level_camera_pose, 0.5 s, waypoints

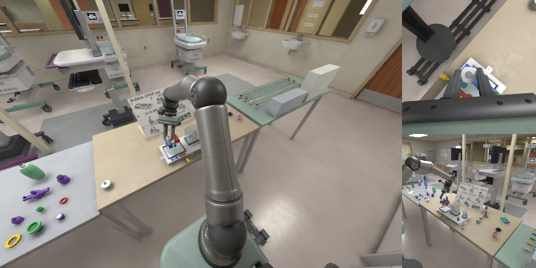R -175 520 513, -11 86 -49, -97 0 22, 26. Base. Camera 706, 0 69 72, 100 0 0
R456630378489586451403500522026 B500500500

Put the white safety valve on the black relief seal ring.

R456633378489587452403501523021
